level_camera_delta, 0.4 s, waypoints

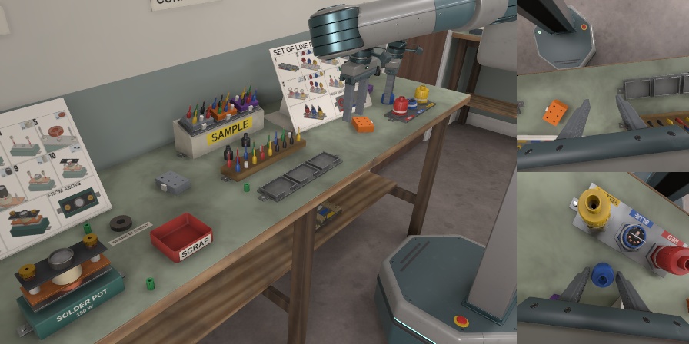R 527 628 1633, 0 100 0, -38 0 -92, 63. L 294 522 1214, 0 100 0, -67 0 -74, 62. Base. Camera 651, 0 52 86, 100 0 0

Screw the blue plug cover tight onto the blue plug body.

R500494500500500500481 L500500500 B500500500
